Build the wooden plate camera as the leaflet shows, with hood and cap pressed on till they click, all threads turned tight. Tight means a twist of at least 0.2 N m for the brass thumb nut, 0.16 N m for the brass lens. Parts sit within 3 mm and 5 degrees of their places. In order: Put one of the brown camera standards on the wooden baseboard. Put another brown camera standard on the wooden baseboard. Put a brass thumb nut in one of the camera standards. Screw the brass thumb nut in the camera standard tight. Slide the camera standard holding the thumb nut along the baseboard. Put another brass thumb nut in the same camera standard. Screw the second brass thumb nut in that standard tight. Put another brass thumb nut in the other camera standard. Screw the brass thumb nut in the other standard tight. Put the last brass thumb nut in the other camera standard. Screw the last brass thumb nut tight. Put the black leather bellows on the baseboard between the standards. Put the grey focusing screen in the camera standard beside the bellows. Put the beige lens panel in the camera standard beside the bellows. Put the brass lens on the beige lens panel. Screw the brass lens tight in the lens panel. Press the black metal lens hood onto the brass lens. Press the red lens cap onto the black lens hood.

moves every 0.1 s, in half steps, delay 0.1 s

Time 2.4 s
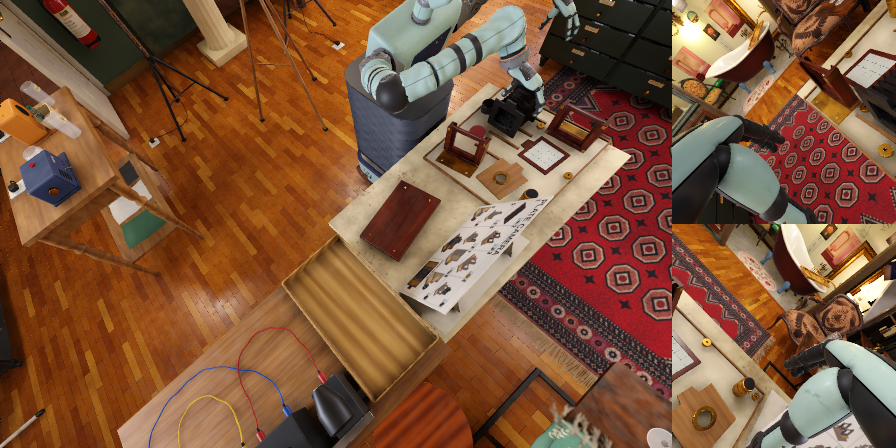C563 R590674409500600500565500424081t513490603i518589604m503590605e504644404 L646699503500600500434500576081t513510603i519411604m505410605e642678591

hold
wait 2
L499496502
L507492500
L521488498498502503500e505510494
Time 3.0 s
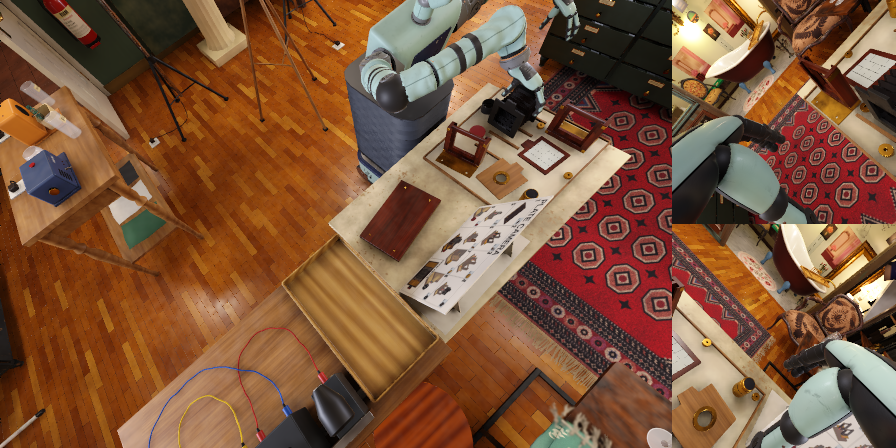C563 R590674409500600500565500424081t513490603i518589604m503590605e504644404 L646699503500600500434500576081t513510603i520411604m505410605e642678591

L537486498495504506500e510530490
L552486497496506509500e515536486
L564488495494510511500e516544475
L573494490493516512500e521554466
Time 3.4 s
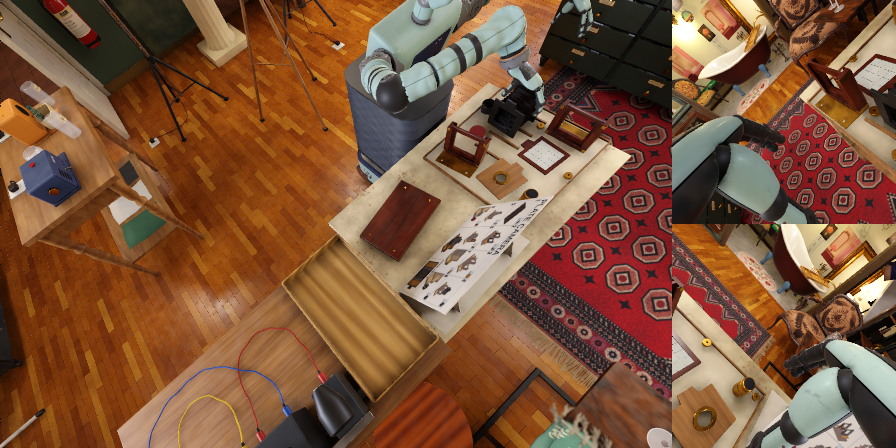C563 R590674409500600500565500424081t513490603i518589604m503590605e504644404 L656697502493600497438498578081t513510603i520411604m505410605e643683589

L573502480492524514500e526556449
L569514464491532516500e530558430
L561522446491540516500e531554408
L549526424490550513500e531542388
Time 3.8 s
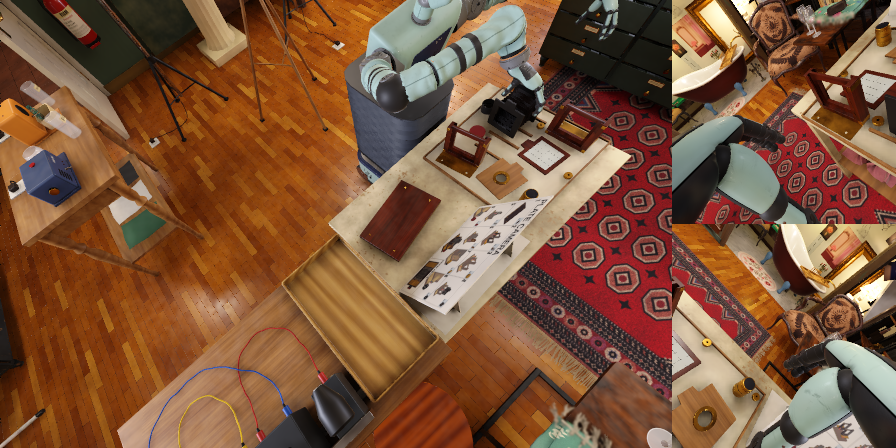C563 R590674409500600500565500424081t513490603i518589604m503590605e504644404 L670698498482598494452496588081t513510603i520411604m505410605e649695579

L530526403488558509500e528528373
L508524386488564503500e520512360
L488514373488568496500e509490354
L470500370489568492500e498470353
